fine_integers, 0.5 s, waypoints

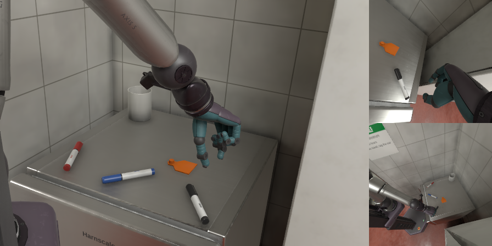R 233 -425 151, -16 -6 -99, 45 -89 -2, 20, tips 15 22 124, 15 71 125, 6 43 74, -10 40 65, -21 39 59. Camera -390 -108 543, 84 -34 -42, -34 -94 6
23297,-42499,15069,30215,7249,-2634,1966,1515,2229,12397,1528,7082,12502,604,4308,7373,-1001,4038,6540,-2135,3879,5922

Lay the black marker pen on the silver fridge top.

27841,-41276,4771,31163,-1292,-4188,2265,1516,2078,12423,1527,7320,12501,597,4334,7490,-1007,4090,6599,-2116,3937,5998
